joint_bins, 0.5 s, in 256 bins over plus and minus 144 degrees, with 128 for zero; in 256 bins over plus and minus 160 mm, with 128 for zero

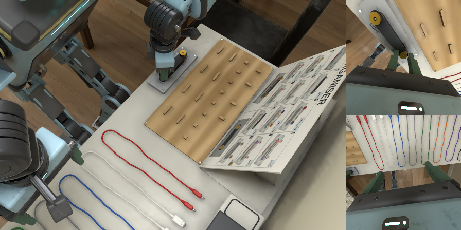R joints 147 64 -82 109 -68 115 -130, 425 -345 271, 0 1 -100, 0 -100 -1, 110. L joints 129 31 -99 130 91 -81 136, 361 91 42, 0 -1 -100, 61 -79 0, 26. Torso joints 337. Base. Camera 660 -363 813, -23 40 -89, 84 53 2

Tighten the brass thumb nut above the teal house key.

128 128 128 128 128 128 128 255 128 128 127 128 128 128 145 23 130 128 128 128
